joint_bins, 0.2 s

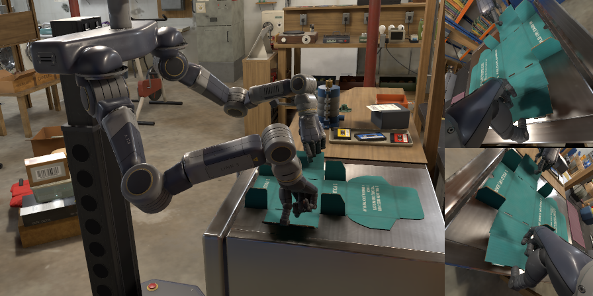R joints 40 60 -57 69 68 -88 -61, 561 -234 882, 4 -21 -98, 25 95 -20, 32, tips 15 14 108, 16 79 108, 6 43 74, -10 40 66, -21 39 60. L joints 38 57 -58 76 64 -87 -51, 549 190 880, 3 22 -97, -30 93 20, 32, tips 15 -14 108, 16 -79 108, 6 -44 74, -10 -40 66, -21 -39 60. Torso joints 558. Base. Camera 693 -1168 1438, -28 89 -36, 96 29 -5

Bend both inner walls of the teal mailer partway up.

130 125 136 130 138 129 124 42 128 128 128 128 128 128 128 128 128 128 128 128 128 128 128 132 126 131 130 141 134 124 45 128 128 128 128 128 128 128 128 128 128 128 128 128 128 128 127 128 128 128
